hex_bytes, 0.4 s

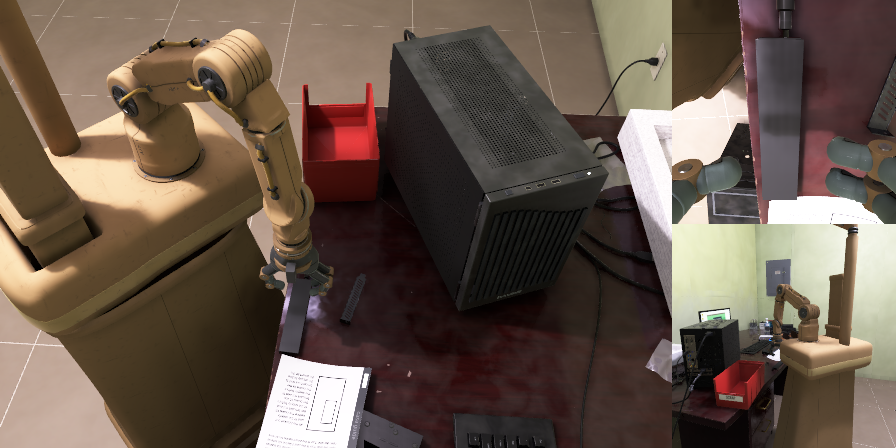R -73 888 576, 0 100 0, 100 0 -8, 43, tips 0 -29 108, 10 28 109, -10 28 109. Camera 958, -1 78 63, 100 1 0

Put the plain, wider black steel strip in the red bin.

7D97F584D80F801895986800800800800800800800800800
